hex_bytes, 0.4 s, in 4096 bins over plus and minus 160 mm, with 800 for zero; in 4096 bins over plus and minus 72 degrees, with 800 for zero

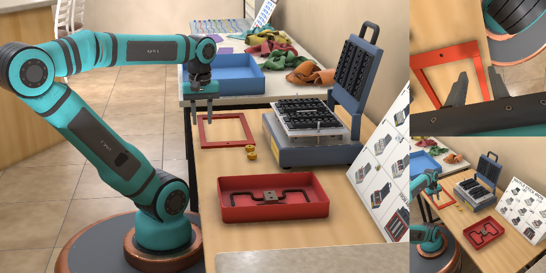R -27 560 1643, 1 100 0, -100 1 -6, 36. Camera 639, -1 35 94, 100 3 0

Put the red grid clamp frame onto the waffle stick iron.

48D7ED70A800800800ACB
